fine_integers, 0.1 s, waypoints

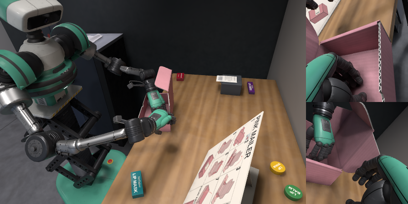R 595 -109 120, 13 40 -91, 30 86 42, 36, tips 15 21 124, 21 73 125, 4 73 126, -12 73 122, -27 75 109. L 508 75 17, -3 4 -100, -58 81 5, 16, tips 15 -31 124, 21 -60 124, 4 -64 124, -12 -66 122, -27 -67 109. Base. Camera 752 -673 649, -26 78 -57, 96 25 -9
59535,-10888,11996,4941,29655,6522,3622,1466,2149,12432,2124,7272,12541,362,7270,12556,-1248,7298,12186,-2736,7519,10912,50786,7479,1684,9504,-29781,-695,1635,1520,-3060,12438,2074,-6038,12413,389,-6352,12434,-1238,-6550,12165,-2709,-6734,10887,0,0,0

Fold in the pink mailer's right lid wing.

63726,-8920,11829,4965,29675,6333,3593,1464,2110,12432,2122,7276,12539,364,7275,12552,-1246,7281,12181,-2743,7534,10912,50570,7907,-656,9500,-29587,-1267,3625,1527,-2940,12486,2176,-8491,12815,387,-7456,12934,-1246,-6623,12178,-2714,-6719,10886,-1,7,5
